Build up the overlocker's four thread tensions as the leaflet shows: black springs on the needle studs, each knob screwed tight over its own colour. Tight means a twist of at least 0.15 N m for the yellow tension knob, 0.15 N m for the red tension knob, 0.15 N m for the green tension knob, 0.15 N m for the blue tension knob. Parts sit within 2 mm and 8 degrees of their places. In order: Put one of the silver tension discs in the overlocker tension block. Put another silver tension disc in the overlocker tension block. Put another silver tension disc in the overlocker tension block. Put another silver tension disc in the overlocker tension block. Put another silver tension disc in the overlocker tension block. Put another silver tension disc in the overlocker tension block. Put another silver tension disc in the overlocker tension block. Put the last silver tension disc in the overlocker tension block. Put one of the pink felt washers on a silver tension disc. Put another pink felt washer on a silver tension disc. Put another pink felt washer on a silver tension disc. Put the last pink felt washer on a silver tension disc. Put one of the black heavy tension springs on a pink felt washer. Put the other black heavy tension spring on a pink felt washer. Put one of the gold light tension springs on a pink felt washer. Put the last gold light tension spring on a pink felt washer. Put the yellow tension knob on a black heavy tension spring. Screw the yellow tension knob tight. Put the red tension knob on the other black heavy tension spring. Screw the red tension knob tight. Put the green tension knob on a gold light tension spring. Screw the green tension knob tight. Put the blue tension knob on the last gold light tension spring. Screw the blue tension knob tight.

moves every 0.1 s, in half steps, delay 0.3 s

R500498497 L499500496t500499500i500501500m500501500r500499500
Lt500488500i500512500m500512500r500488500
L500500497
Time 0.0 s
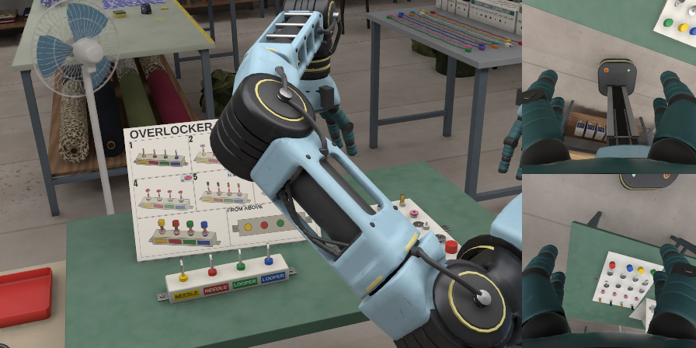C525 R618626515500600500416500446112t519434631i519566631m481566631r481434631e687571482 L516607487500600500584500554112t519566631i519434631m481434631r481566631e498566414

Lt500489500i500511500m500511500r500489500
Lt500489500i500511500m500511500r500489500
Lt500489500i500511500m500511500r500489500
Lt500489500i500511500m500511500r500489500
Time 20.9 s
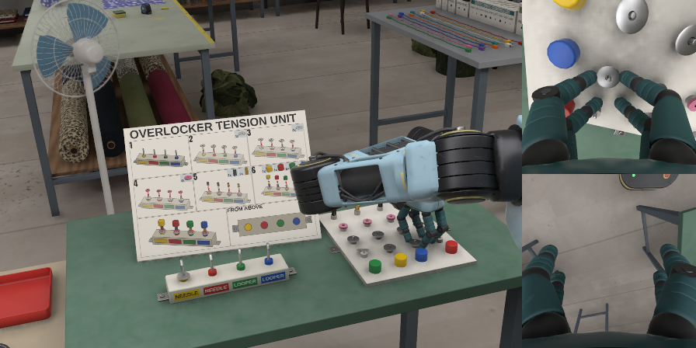C525 R708626538500600500400500502112t519434631i519566631m481566631r481434631e747571472 L579690556500600500445500583024t519519631i519479631m481485631r481514631e520630507

Lm500504500r500496500
Lm500504500r500496500
Lm500504500r500496500
Lt500499500i500502500m500501500r500498500
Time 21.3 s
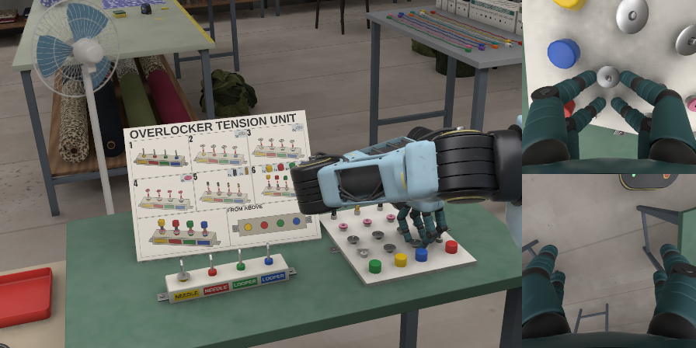C525 R708626538500600500400500502112t519434631i519566631m481566631r481434631e747571472 L579689556500600500445500583025t519519631i519479631m481490631r481509631e520630507

Lt500495498i500507498m500505497r500494497
Lt500495499i500507498m500506497
hold
hold
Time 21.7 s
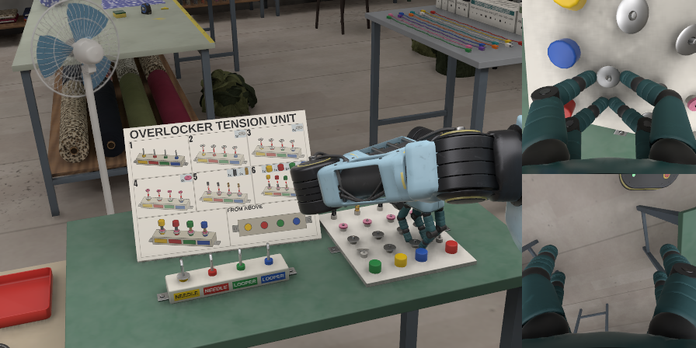C525 R708626538500600500400500502112t519434631i519566631m481566631r481434631e747571472 L579689556500600500445500583024t519519631i519479631m481492631r481507631e520630507

hold
L499484498
L496464498
L484440494500502500500
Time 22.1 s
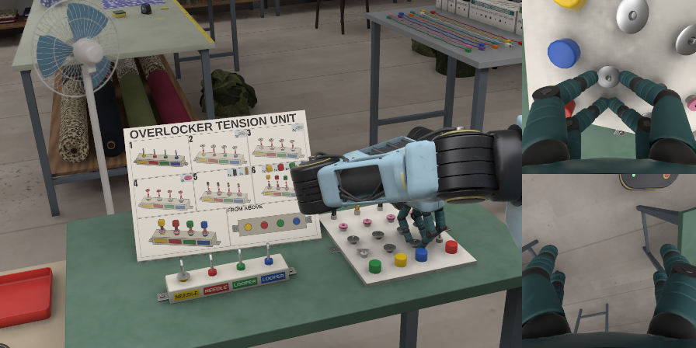C525 R708626538500600500400500502112t519434631i519566631m481566631r481434631e747571472 L579689556500600500445500583021t519518631i519480630m481493630r481506630e520630507

L466428490500504500500
L436438481500508500500
L408456474500510500500
L391472469500510500500
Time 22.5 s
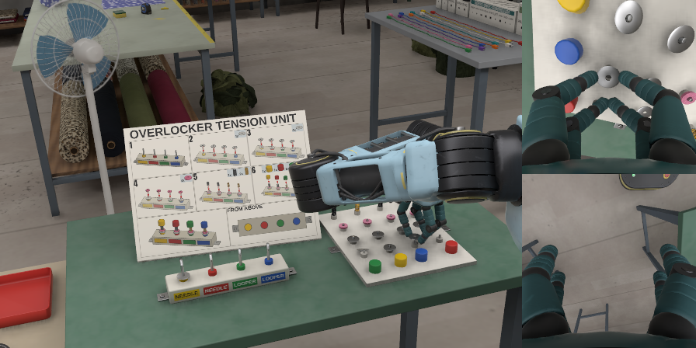C525 R708626538500600500400500502112t519434631i519566631m481566631r481434631e747571472 L577683556500600500445500584021t519518631i519480630m481493630r481506630e518627506

L385478468498510501500
L385478468498510501500
L385478468498512501500
L387478467500512500500
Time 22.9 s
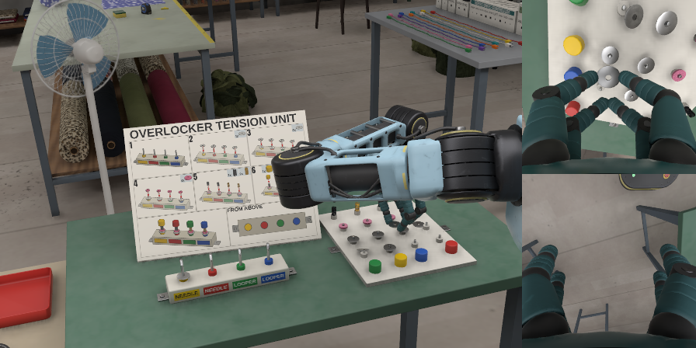C525 R708626537500600500400500502112t519434631i519566631m481566631r481434631e747571472 L562675552500600501450499587021t519518631i519480630m481493630r481506630e508619494

L387478467500512500500
L387480467498510501500
L385480468498510501500
L385486468498510501500
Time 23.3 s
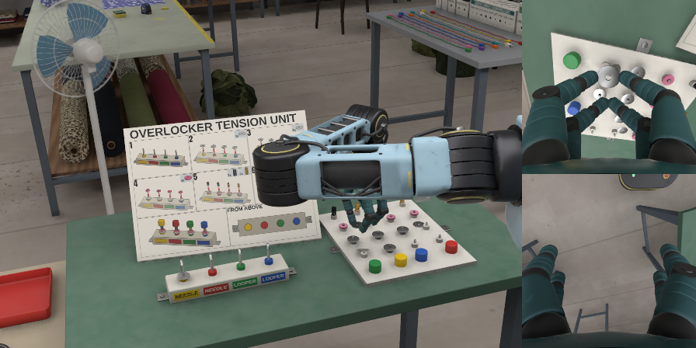C525 R708626538500600500400500502112t519434631i519566631m481566631r481434631e747571472 L539671546501600501457500590021t519518631i519480630m481493630r481506630e503608478

L385490468501510502500
L384494466501510502500e504470453
L384496466501512502500e504480461
L384498466498512501500
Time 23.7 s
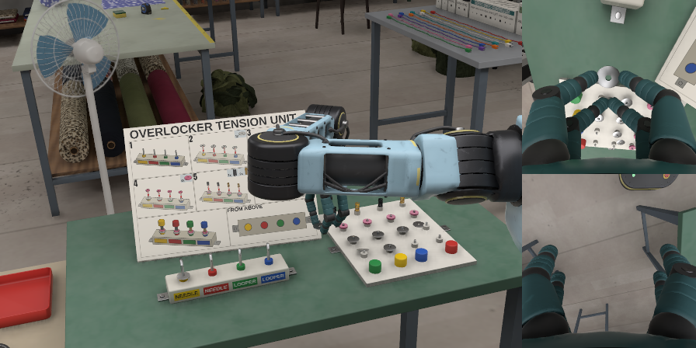C525 R708626538500600500400500502112t519434631i519566631m481566631r481434631e747571472 L518668540501600500463500593021t519518631i519480630m481493630r481506630e502600467

L385500468500510503500
L387500467500508503500
L387500467501508502500
L391502469
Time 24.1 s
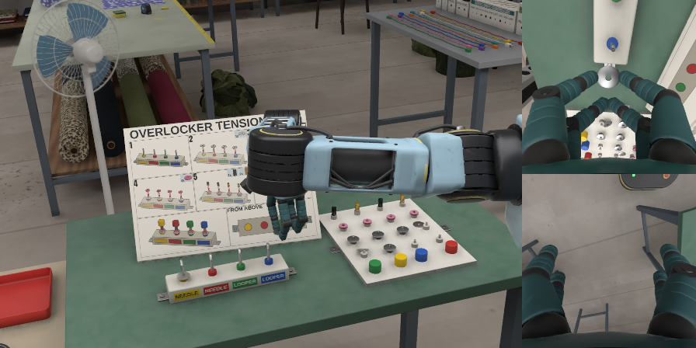C525 R708626537500600500400500502112t519434631i519566631m481566631r481434631e747571472 L500668535501600500469500595021t519518631i519480630m481493630r481506630e503596460

L397506472
L418510477
L441514482
L469512490
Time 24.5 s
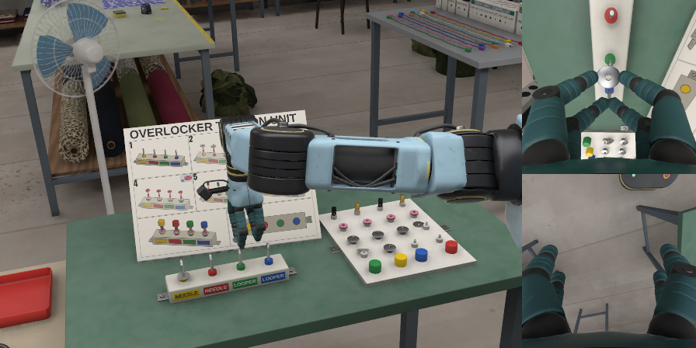C525 R708626537500600500400500502112t519434631i519566631m481566631r481434631e747571472 L480668530501600500473500596021t519518631i519480630m481493630r481506630e503596459

hold
hold
hold
hold
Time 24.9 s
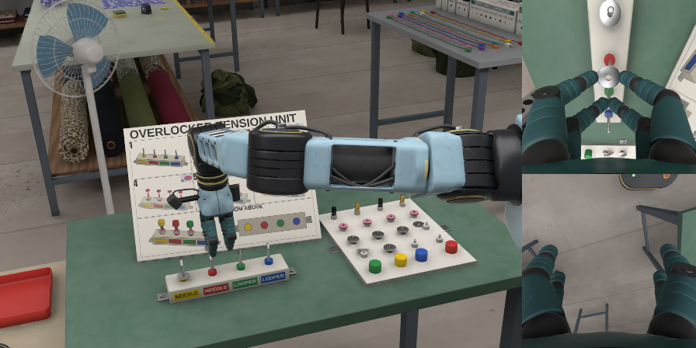C525 R708626538500600500400500502112t519434631i519566631m481566631r481434631e747571472 L470671528501600500473500596021t519518631i519480630m481493630r481506630e503597461

hold
L504496499
hold
hold
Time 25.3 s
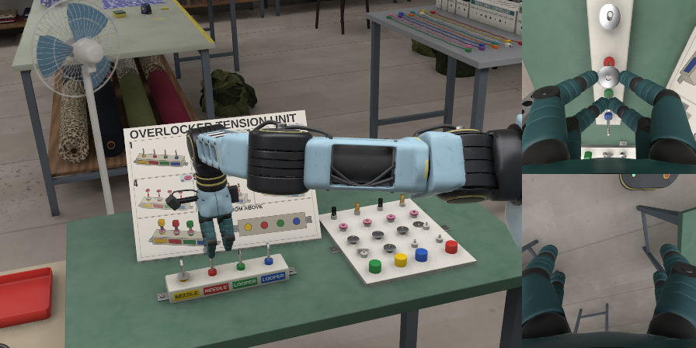C525 R708626538500600500400500502112t519434631i519566631m481566631r481434631e747571472 L470671528500600500473500596021t519518631i519480630m481493630r481506630e503597461

hold
L502506499
L502512499
L502514499
L502512499
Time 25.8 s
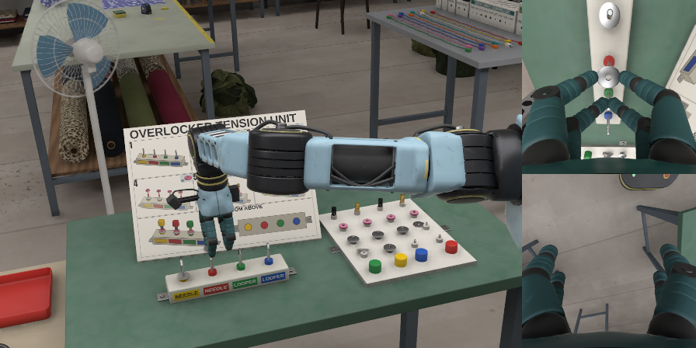C525 R708626538500600500400500502112t519434631i519566631m481566631r481434631e747571472 L470671528500600500473500596021t519518631i519480630m481493630r481506630e503597461

L502512499
L500514497
L500522497
L502532499
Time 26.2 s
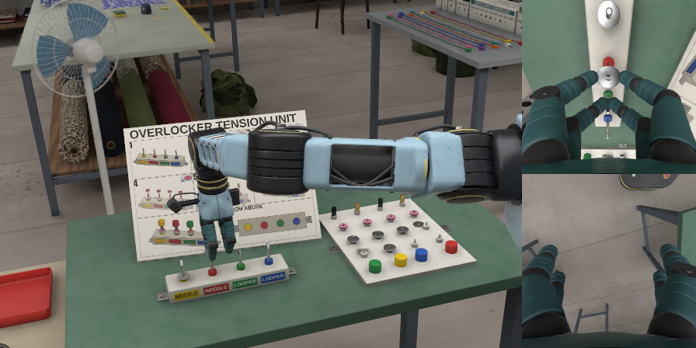C525 R708626538500600500400500502112t519434631i519566631m481566631r481434631e747571472 L470674528500600500473500596021t519518631i519480630m481493630r481506630e503597462

L502540499
L502540499t500497499i500504499m500504498r500496498
L500530497t500499500i500501500m500501500r500499500
L503518498t500501500i500499500m500499500r500501500
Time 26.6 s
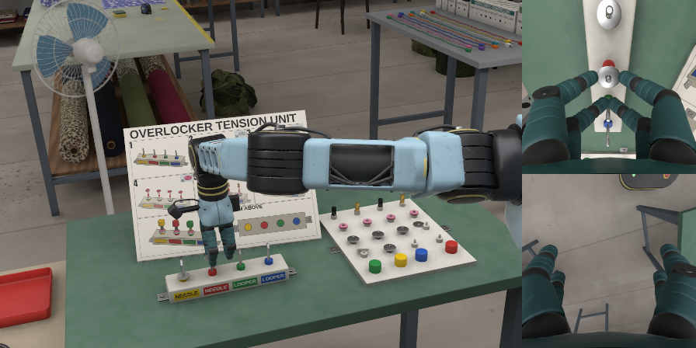C525 R708626537500600500400500502112t519434631i519566631m481566631r481434631e747571472 L470679528501600500473500596021t519518631i519480630m481493630r481506630e502599463

Lt500504500i500497500m500497500r500503500
Lt500505500i500495500m500495500r500505500
Lt500508500i500492500m500485500r500516500
Lt500503500i500496500
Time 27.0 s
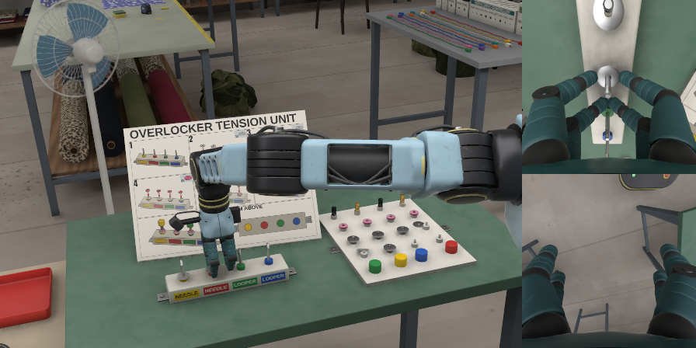C525 R708626538500600500400500502112t519434631i519566631m481566631r481434631e747571472 L470683528500600500473500596023t519519631i519479631m481492631r481507631e502600464

Li500501500r500512500
L500496497m500495500
L500482497
L502462499
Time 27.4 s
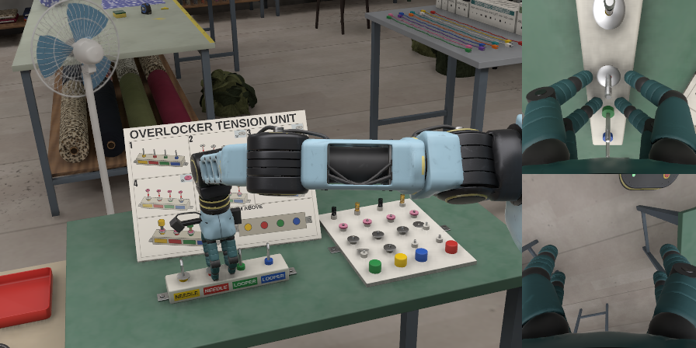C525 R708626538500600500400500502112t519434631i519566631m481566631r481434631e747571472 L470683528500600500473500596036t519525631i519473631m481480631r481520631e502600464

L502432499
L508412501e504486478
L536416509500508500500m500499500e504488478
L569438522500518500500e502494486
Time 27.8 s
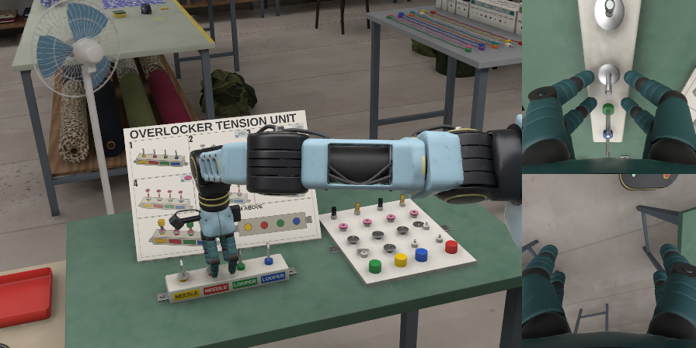C525 R708626538500600500400500502112t519434631i519566631m481566631r481434631e747571472 L470680528500600500473500596032t519524631i519476631m481477631r481524631e502598463

L598468532500528500500e500498497
L614490538498534501500e499504508
L620502539499538498500e497510517
L620504539499540498500
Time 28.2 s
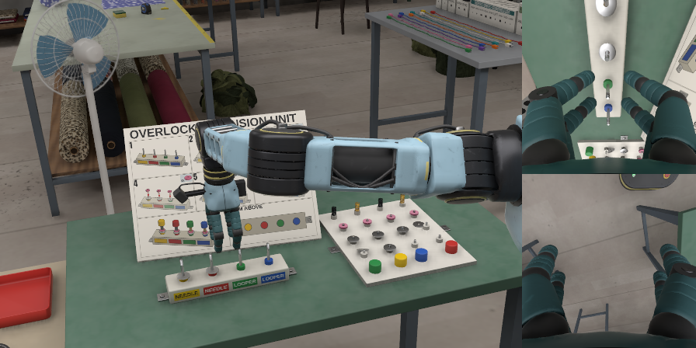C525 R708626537500600500400500502112t519434631i519566631m481566631r481434631e747571472 L477666530500600501479499598032t519524631i519476631m481476631r481524631e503596459

L618506537500540497500
L618506537500540497500
L618508537500540497500
L618510537500540500500
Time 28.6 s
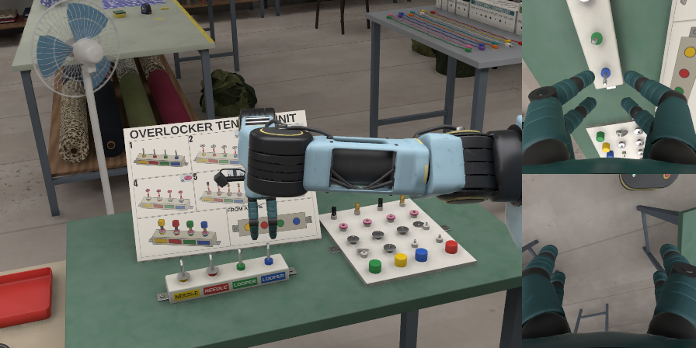C525 R708626538500600500400500502112t519434631i519566631m481566631r481434631e747571472 L500667538499600500505500600032t519524631i519476631m481476631r481524631e502598463

L617512538500540500500
L615516539502540499500
L614520538500540497500
L613522536500540497500
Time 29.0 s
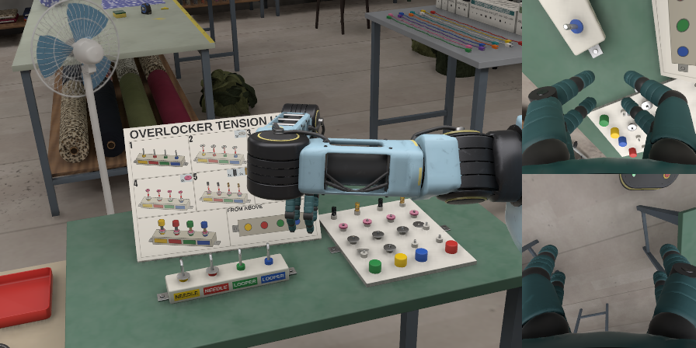C525 R708626538500600500400500502112t519434631i519566631m481566631r481434631e747571472 L521669545499600500529501596032t519524631i519476631m481476631r481524631e502604472

L613524536502540499500
L612522539502540499500e532550585
L612522539500540500500e539544587
L611522537500540500500e546540587
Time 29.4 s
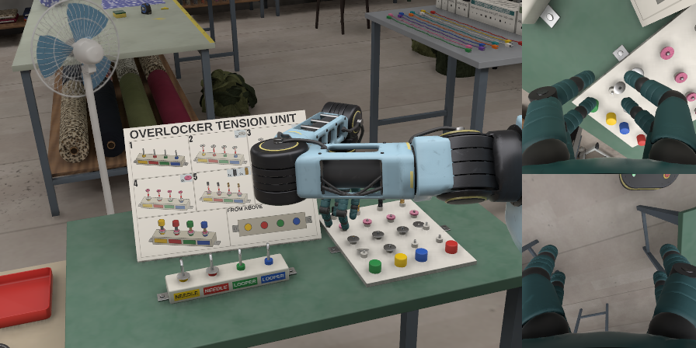C525 R708626538500600500400500502112t519434631i519566631m481566631r481434631e747571472 L539672552500600499549500587032t519524631i519476631m481476631r481524631e505614486

L608522537502540499500e550540579
L603522536502538499500
L584518529502534499500
L563514520502528499500
